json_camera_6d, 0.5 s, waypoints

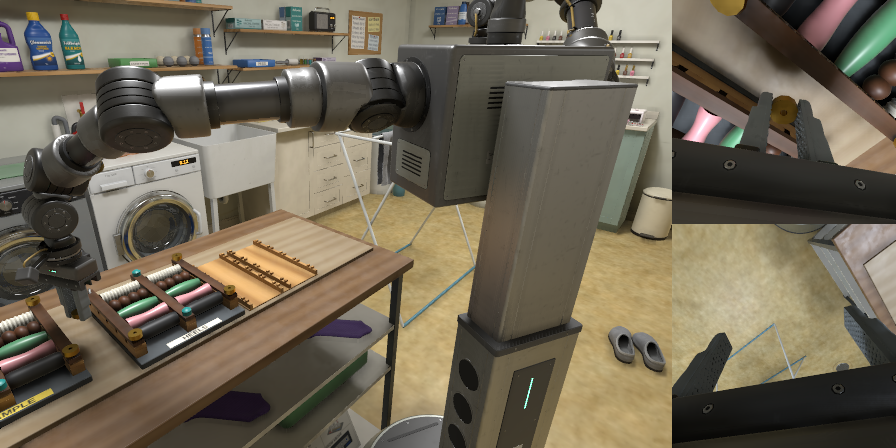R 378 -344 1122, -1 92 40, -93 13 -34, 110. L -513 175 815, -2 92 40, -95 -13 27, 23. Base. Camera 582, 1 -92 -40
{"right": {"position": [0.378, -0.344, 1.122], "rotation": [0.363, 0.377, -0.852, -0.932, 0.135, -0.337], "gripper": 0.110}, "left": {"position": [-0.513, 0.175, 0.815], "rotation": [-0.299, 0.378, -0.876, -0.954, -0.133, 0.268], "gripper": 0.023}, "base": [0.000, 0.000, 0.000]}

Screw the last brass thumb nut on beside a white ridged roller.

{"right": {"position": [0.378, -0.344, 1.122], "rotation": [0.363, 0.377, -0.852, -0.932, 0.134, -0.337], "gripper": 0.110}, "left": {"position": [-0.532, 0.139, 0.851], "rotation": [0.580, 0.330, -0.745, -0.814, 0.226, -0.535], "gripper": 0.000}, "base": [0.000, 0.000, 0.000]}
